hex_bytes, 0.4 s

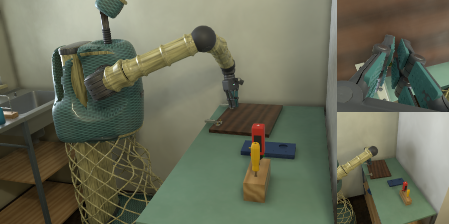R 318 653 1940, 9 99 -14, -82 -1 -57, 8. Base. Camera 702, -3 32 95, 100 9 0

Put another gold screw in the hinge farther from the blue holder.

7FD7FB822800800800ECD800800800
